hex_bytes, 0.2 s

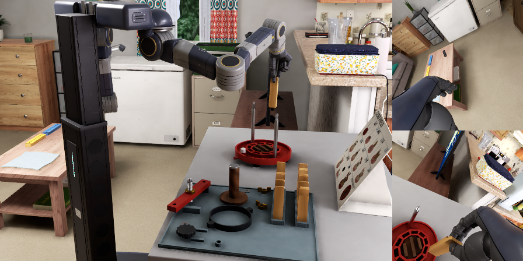R 308 355 1700, -2 100 4, 46 -2 89, 3, tips 15 37 124, 23 55 126, 7 55 125, -10 43 56, -22 42 51. L -443 460 2132, 6 100 -7, 20 -8 -98, 96, tips 15 12 123, 21 -106 124, 4 -106 125, -13 -107 122, -28 -104 102. Base. Camera 715, 0 32 95, 100 1 0

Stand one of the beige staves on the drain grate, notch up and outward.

8E8A237E67F47F4881FFF8008008008008008008008008008008008008008008007FD7FD801800800800000800800800800800800800800800800800800800800800800800800
